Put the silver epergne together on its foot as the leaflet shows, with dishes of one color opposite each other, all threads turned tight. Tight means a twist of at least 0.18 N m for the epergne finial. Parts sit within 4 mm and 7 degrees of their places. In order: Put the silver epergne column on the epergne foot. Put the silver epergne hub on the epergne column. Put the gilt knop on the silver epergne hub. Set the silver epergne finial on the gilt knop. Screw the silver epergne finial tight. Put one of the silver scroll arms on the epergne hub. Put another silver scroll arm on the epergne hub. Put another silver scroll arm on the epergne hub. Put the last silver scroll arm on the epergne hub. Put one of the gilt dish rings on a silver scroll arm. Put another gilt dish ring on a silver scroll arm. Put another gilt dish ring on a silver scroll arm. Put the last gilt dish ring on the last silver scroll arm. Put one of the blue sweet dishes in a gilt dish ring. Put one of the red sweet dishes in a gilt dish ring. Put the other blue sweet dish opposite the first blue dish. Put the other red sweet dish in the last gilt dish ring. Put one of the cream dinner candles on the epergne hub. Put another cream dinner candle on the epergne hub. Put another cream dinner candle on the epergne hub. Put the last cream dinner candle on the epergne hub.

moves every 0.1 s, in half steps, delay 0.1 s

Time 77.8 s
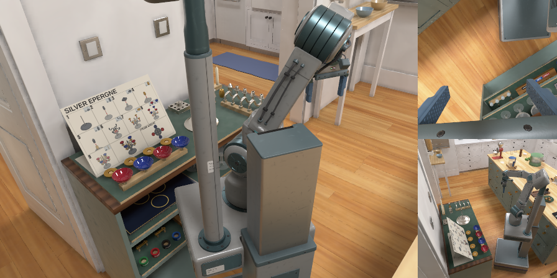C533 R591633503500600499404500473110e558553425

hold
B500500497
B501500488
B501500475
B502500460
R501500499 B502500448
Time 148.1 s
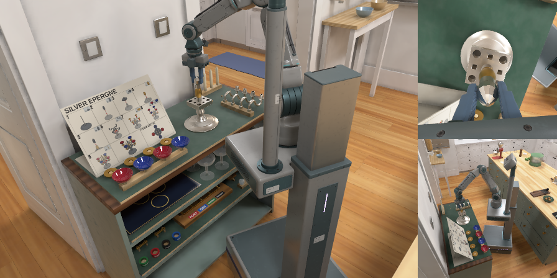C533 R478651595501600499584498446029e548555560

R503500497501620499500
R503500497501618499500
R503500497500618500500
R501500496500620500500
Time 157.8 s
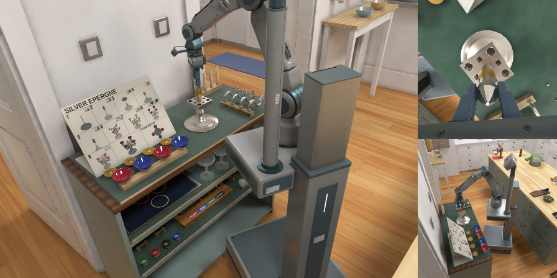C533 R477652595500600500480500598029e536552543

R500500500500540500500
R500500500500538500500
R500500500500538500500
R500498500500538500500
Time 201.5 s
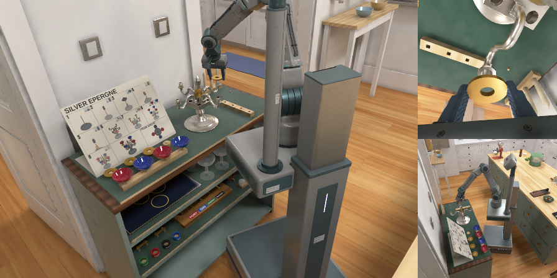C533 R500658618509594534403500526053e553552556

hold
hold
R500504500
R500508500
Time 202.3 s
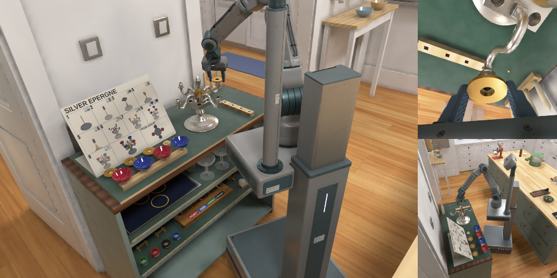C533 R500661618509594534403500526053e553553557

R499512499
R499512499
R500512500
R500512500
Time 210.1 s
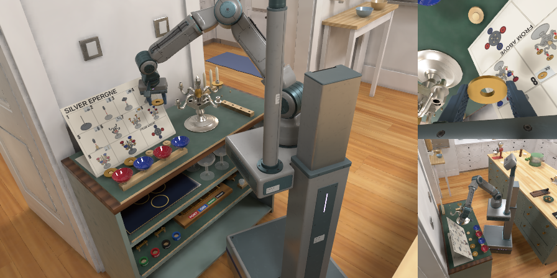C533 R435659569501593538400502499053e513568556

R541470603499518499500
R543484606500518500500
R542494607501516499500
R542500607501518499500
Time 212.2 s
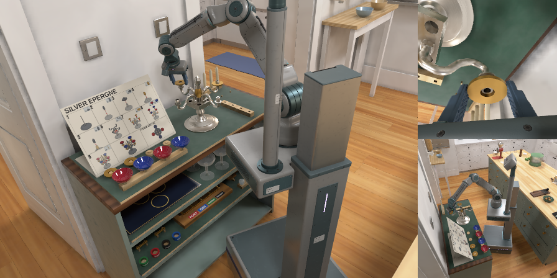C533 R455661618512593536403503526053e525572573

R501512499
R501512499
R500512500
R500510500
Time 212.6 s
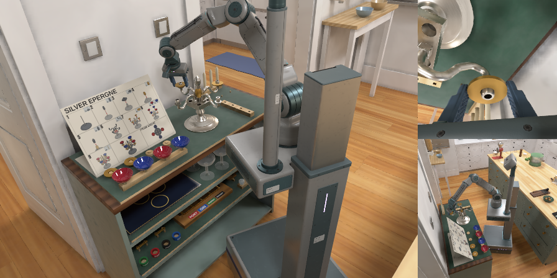C533 R455664618512593536403503526053e524572573

hold
hold
R500500500500500500519
R500500500
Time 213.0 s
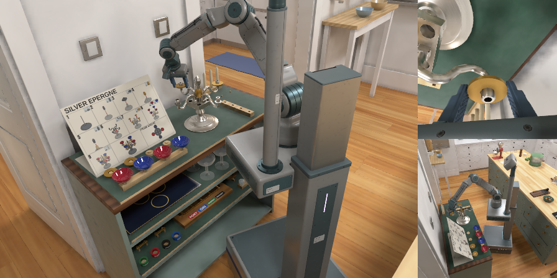C533 R455665618512593536403503526055e524573574

hold
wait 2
R500482500
R500460497
R491440478500498500500e511482485
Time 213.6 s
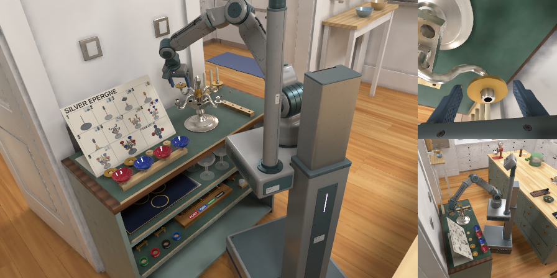C533 R455664618512593536403503526072e524573573

R476436450500496500500
R460450422500490500500
R451472403500486500500
R448490394500484500500
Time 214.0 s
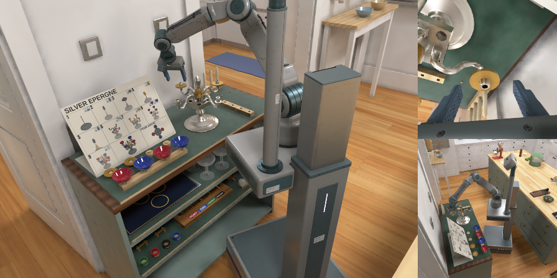C533 R451652609511593536403503522072e525568568

R447498393500484500500
R447500393499486501500
R447500393499486501500e464508474
R448504394500486500500
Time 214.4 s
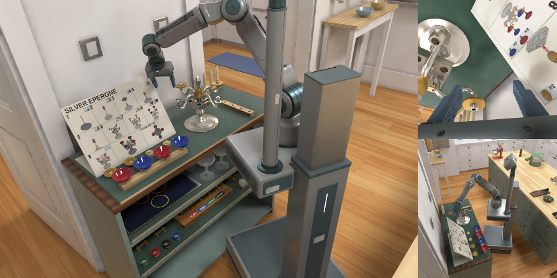C533 R440651587507593537401502511072e518567561

R448510394500486500500
R448520394500486500500
R448532397499484501500
R453548404499484501500
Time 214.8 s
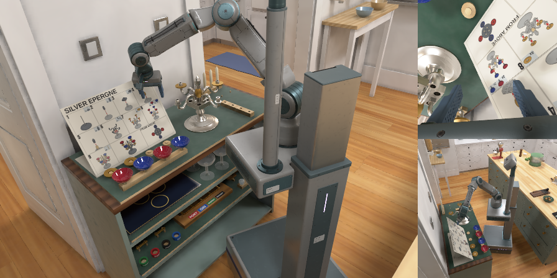C533 R429653566503593538400502502072e509570554

R454562411500484503500e444540475
R456572415501486501500e443548477
R460578419500486500500
R460582422500486500500
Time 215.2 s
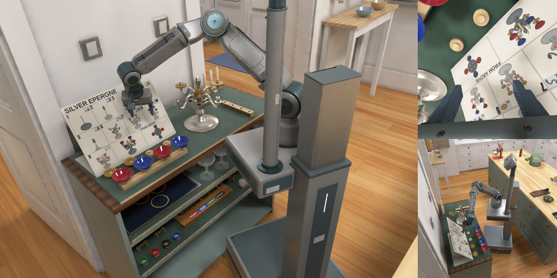C533 R418667545498592538401502490072e495581547

R462582424499486501500
R462582424500486503500
R463580425500486503500
R469570433499488501500e458558466
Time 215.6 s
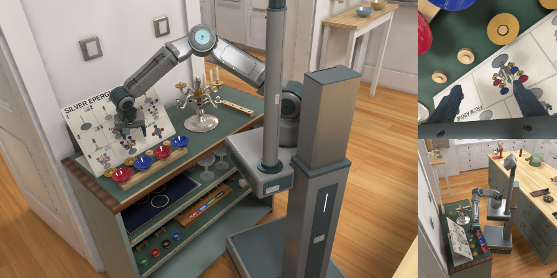C533 R411682532494592538402502481072e487589541

R476554450500490500500
R485530472
R495512487
hold
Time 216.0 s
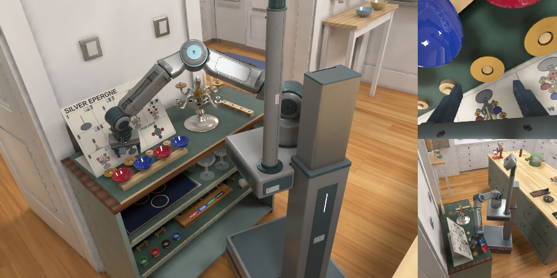C533 R405693521492592537403502474072e480599535

hold
hold
R500498500
hold
R500496500
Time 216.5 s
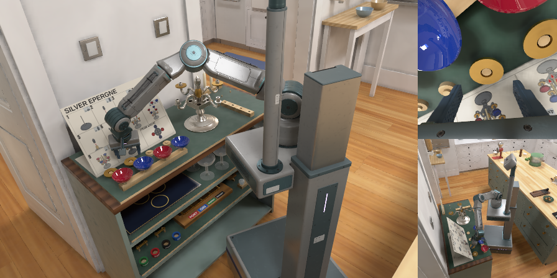C533 R405693521491592537403501474072e480599535

R500498500
hold
hold
R500518500
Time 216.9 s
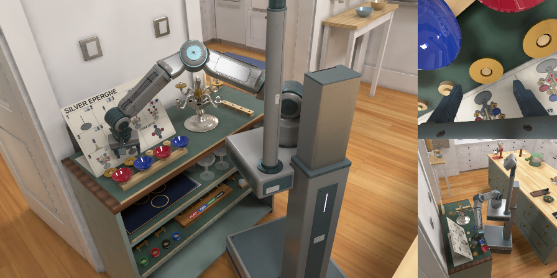C533 R405693521491592537403501474072e480599535

R500538500
R500550500
R500546500
R501530501
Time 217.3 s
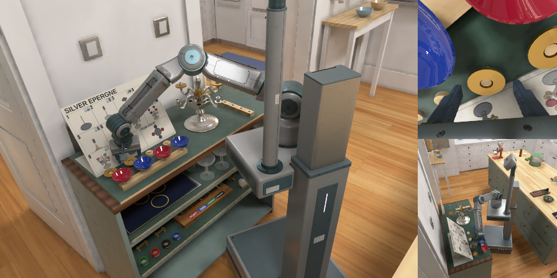C533 R405701521491592537403501474072e478602534

hold
hold
R501498499500500500460
R500498500500500500460
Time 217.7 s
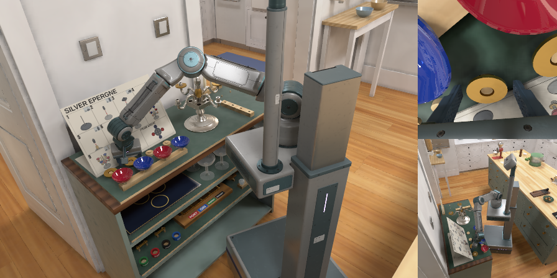C533 R405703521491592537403501474067e477604534

R500500500500500500460
R501500501499500501490
R501500501500500500490
R500500500500500500490
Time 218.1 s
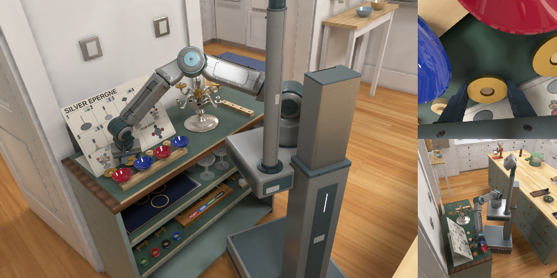C533 R405703521491593537403501474053e477604534

hold
hold
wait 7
R503478500
R509452503500502500500e513472512
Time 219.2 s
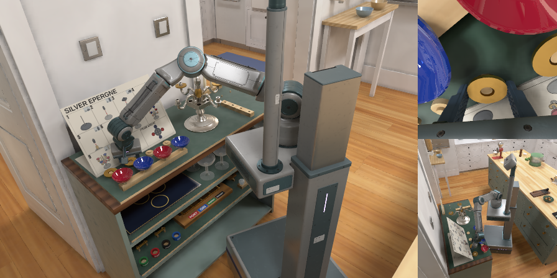C533 R405703521491592537403501474053e477604534

R530426517500514500500
R552414532500530500500
R568410541500540500500
R575412543500544500500
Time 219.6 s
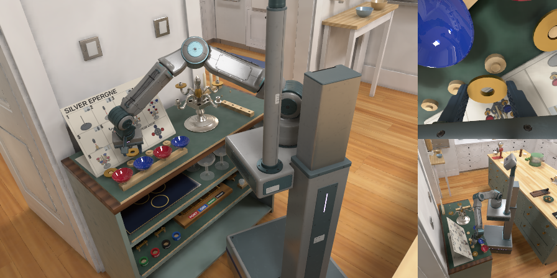C533 R412688525495592538401500487053e485590538

R578414545500544500500
R578414545500544500500e563430526
R578414545500544500500e566434523
R582418547500546500500e570436519
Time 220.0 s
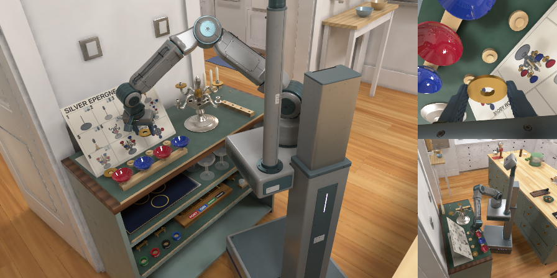C533 R426673532505592538401499514053e494579542

R587426548500548500500
R592436550500548500500
R598452556499548499500
R604466559500546500500
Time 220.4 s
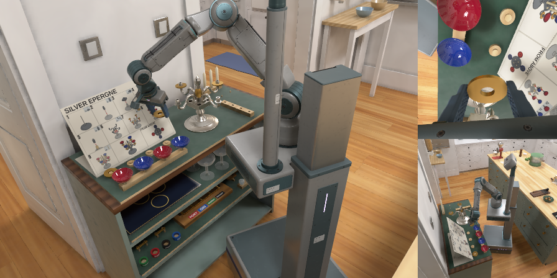C533 R446657543517593534412499548053e514563545

R605480560500546500500e578456504
R605490560500546500500e574462503
R605496560500546500500e571468497
R607498561501544499500
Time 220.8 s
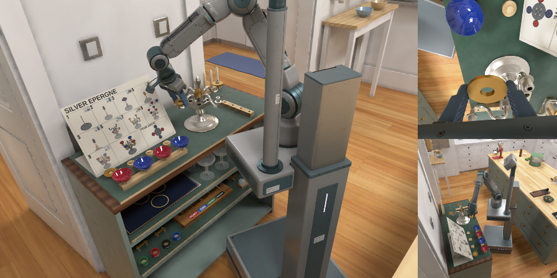C533 R464653553525593527429498571053e526556545

R607498558501546499500
R604500559500548500500
R603500557500544500500
R595504553500536500500
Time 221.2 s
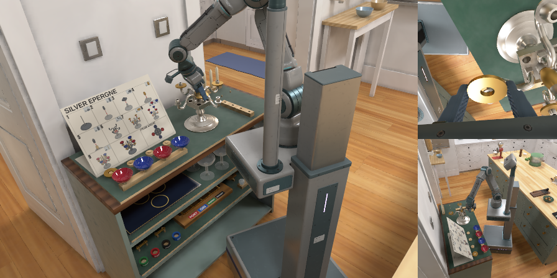C533 R489653566534593517460498592053e542549541

R565518536500524500500
R532532519500512500500
R509528508
R501512501
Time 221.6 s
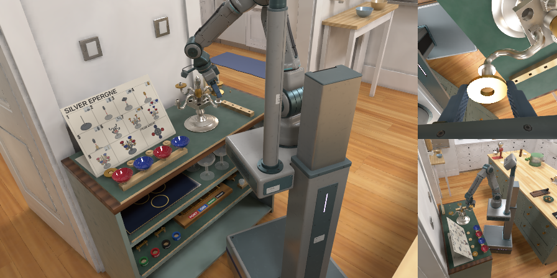C533 R500656572535593511474498597053e545548541

hold
hold
hold
hold
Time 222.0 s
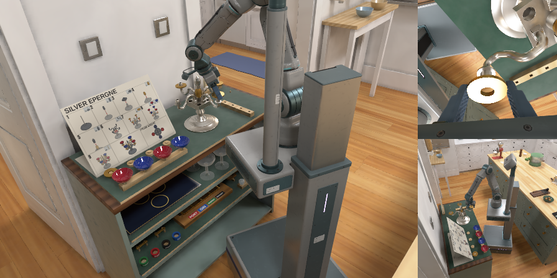C533 R501658573536593511474498597053e544549541

R500502500
R499506499
R499510499
R500510500
R500512500
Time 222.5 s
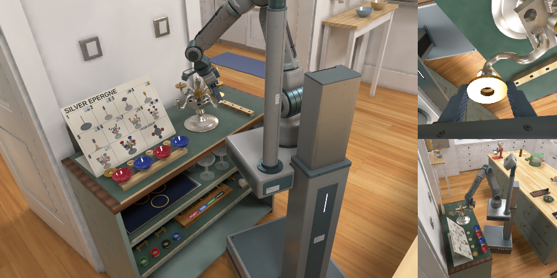C533 R500659572536593511474498596053e543549542

R500512500
R500512500
R500512500
R500512500
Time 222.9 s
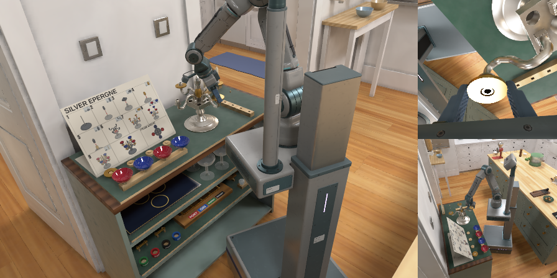C533 R500662572536593511474498596053e542550543

R500512500
R500510500
R501508501
hold
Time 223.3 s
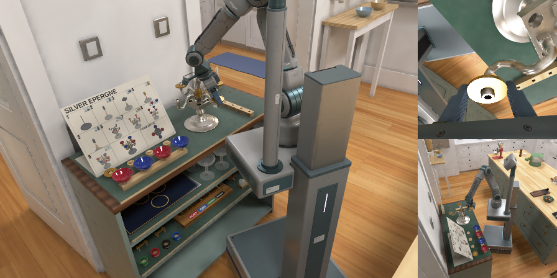C533 R500664572536593511474498596053e541550545

hold
hold
R500500500500500500519
hold
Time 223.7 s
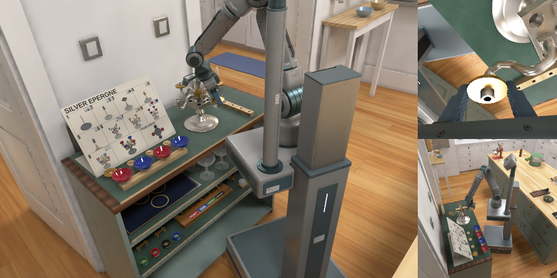C533 R500665573536593511474498596054e541551545

hold
hold
R500492500
R499474499
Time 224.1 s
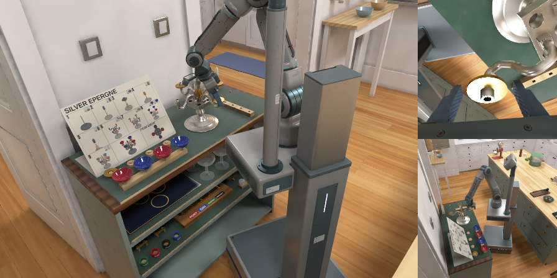C533 R500665573536593511474498596072e541551545

R488462492500496500500
R459470473500480500500e497498494
R429492456500466500500
R410516447499458499500
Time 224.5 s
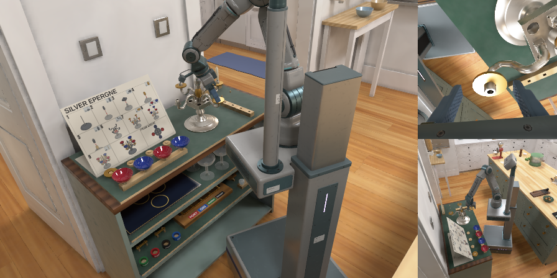C533 R495659569534593515465498594072e542549543

R406528443499454499500
R404532441500454500500
R404532441500454500500
R404532441500454500500
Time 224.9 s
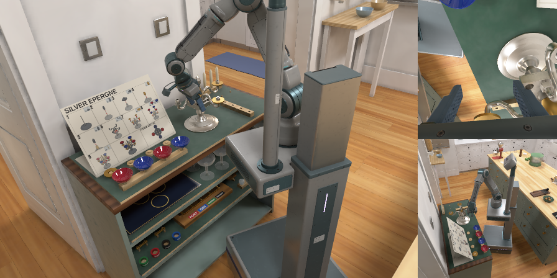C533 R473665557528592525435499576072e526557547

R404532441500454500500e425544507
R406532440499456501500e427548503
R406532440499456501500e428550496
R404532441500454500500e427550487
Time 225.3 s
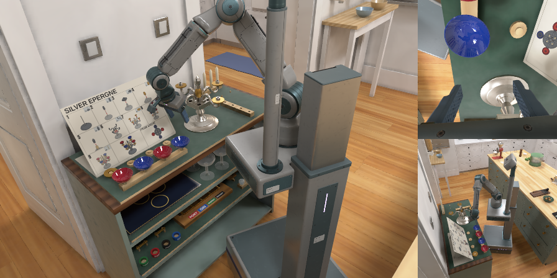C533 R456671546520593532416500555072e514564548

R404532441500454500500e429552483
R404532441500454500500e433554478
R404532438500456500500e435556475
R404532438500454500500e438558470
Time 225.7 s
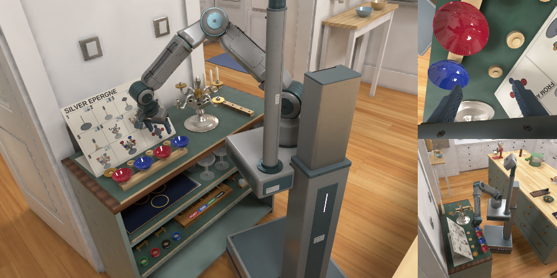C533 R434678533509592537402501522072e496578543

R404532438499454501500e442560468
R404532441499454501500e445562465
R403532440501456501500e449566461
R403532440501454501500e450568457
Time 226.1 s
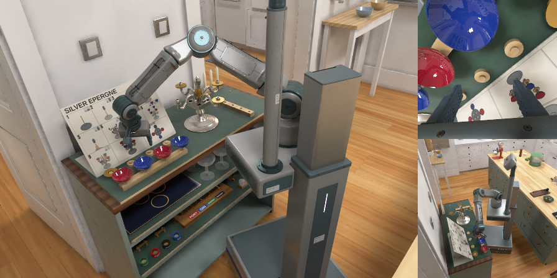C533 R416684522499593538400501494072e487587538

R403532437500454500500e454572452
R404530438499454501500e460572452
R412528442499458501500e466572452
R429522453500466503500e474560460
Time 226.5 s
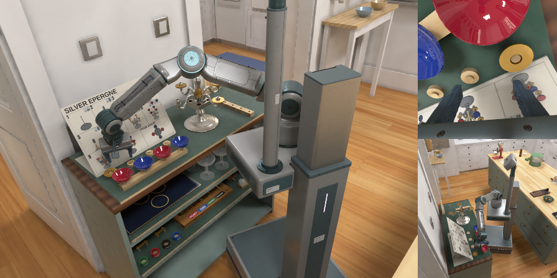C533 R397691509487593535407502463072e477602528

R449514469500476503500
R475506485
R491500497500496500500
hold
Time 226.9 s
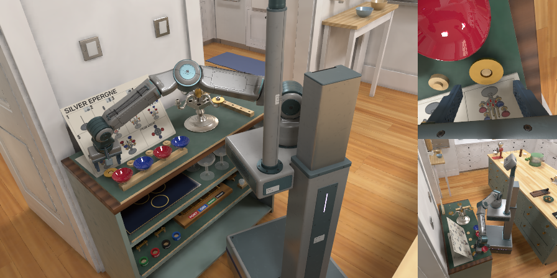C533 R388694504482593533413501450072e473612522

hold
R500518500
R501538501
R501550501
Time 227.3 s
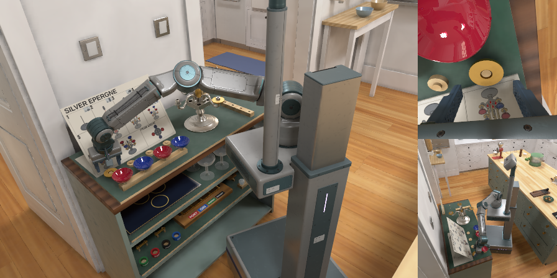C533 R388696504482593533413501450072e473613522

R501544501
R501528501499500501500
hold
hold
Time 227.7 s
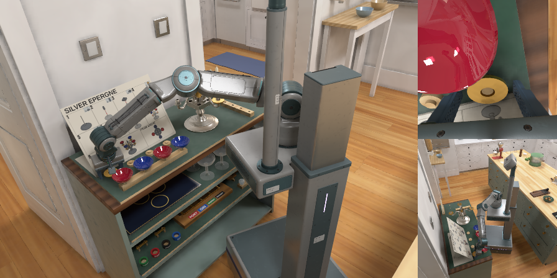C533 R388704504482593533413501450072e472617521

R500500500500500500460
R500500500500500500460
R500500500500500500460
R500500500500500500490
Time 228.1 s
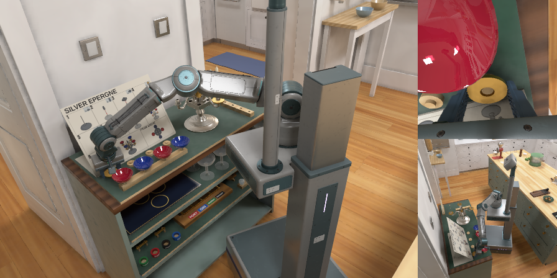C533 R388703504482593533413501450053e472617521

R500500500500500500490
R500500500500500500490
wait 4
R501478501
R506458505
R526440527500508500500
R550440552500516500500e525430553
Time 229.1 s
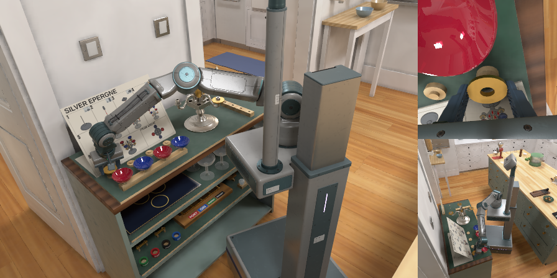C533 R389698505482593533413501450053e473614522

R565442571500524500500
R571448577501524499500
R572454578501524499500
R574454577501526499500
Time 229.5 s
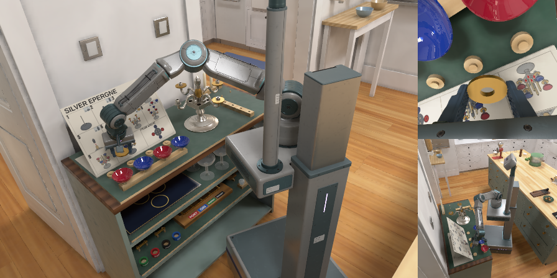C533 R402687518487592536407501464053e479598533

R574452579501526499500e551436551
R574452577501526499500e554440548
R572454578501526499500e558442543
R574454577501526499500
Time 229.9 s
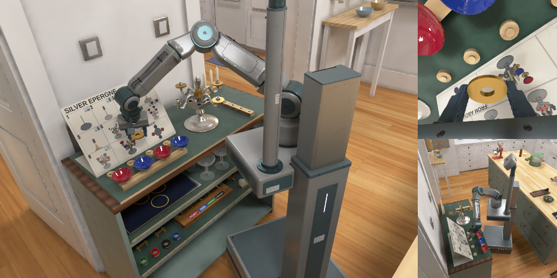C533 R417678534494592538402501481053e490585543

R574452577501524499500
R574452577500524500500
R571452577500526500500
R571454577501526499500e564456522
